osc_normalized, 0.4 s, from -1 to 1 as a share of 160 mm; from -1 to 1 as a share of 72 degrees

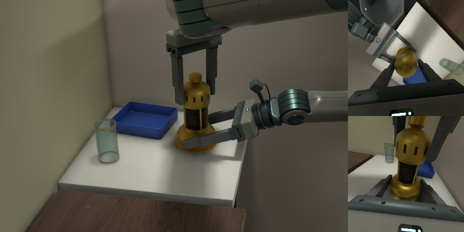R 602 -170 29, 93 11 -35, 11 -99 0, 99. L 595 -171 138, 0 1 -100, 59 81 1, 84. Base. Camera 239 948 675, 31 -84 -45, -94 -33 -4

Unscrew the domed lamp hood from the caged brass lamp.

[0.000, 0.000, 0.000, 0.000, 0.000, 0.000, -0.39, 0.000, 0.001, 0.000, -0.006, 0.000, -0.001, 0.32, 0.000, 0.000, 0.000]
